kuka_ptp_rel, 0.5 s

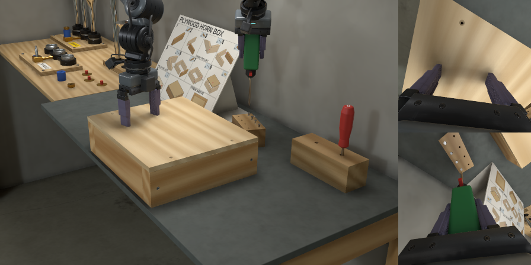R joints 75 15 -101 50 -50 2 81, 660 -100 245, 23 24 -94, -72 70 0, 46. L joints 60 1 -112 78 -61 -25 86, 330 -30 113, 0 0 -100, 98 18 0, 94. Torso joints 747. Base. Camera -329 -1126 612, 57 72 -40, 79 -62 0

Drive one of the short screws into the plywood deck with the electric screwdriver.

R: PTP_REL {A1 -1.98, A2 -1.86, A3 -0.61, A4 -4.00, A5 1.76, A6 0.86, A7 -1.62}
R: GRIP(36.5)
L: GRIP(94.0)
